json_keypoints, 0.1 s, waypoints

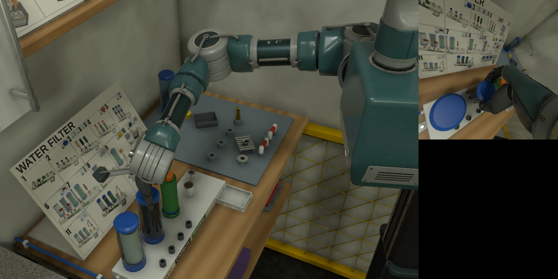R 531 -1 183, 0 1 -100, 35 -93 -1, 51, tips 13 14 124, 25 79 125, 7 80 125, -10 43 56, -22 42 51. Base. Camera 282 708 962, 10 -76 -64, -99 -12 -2
{"arm": {"points": [531.2, -1.7, 303.2, 518.1, 32.0, 183.5, 543.1, -34.1, 183.0], "thumb": [13.4, 13.5, 124.3], "index": [24.8, 78.6, 125.2], "middle": [7.0, 79.7, 125.2], "ring": [-9.9, 43.0, 55.9], "little": [-21.7, 41.8, 51.0]}, "base": [0.0, 0.0, 0.000]}

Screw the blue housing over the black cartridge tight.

{"arm": {"points": [531.7, -2.5, 304.2, 515.8, 32.6, 184.5, 546.2, -36.0, 183.9], "thumb": [12.7, 11.9, 124.4], "index": [24.7, 80.9, 125.5], "middle": [7.0, 82.4, 125.5], "ring": [-10.1, 43.3, 55.8], "little": [-20.9, 40.5, 52.3]}, "base": [0.0, 0.1, 0.001]}
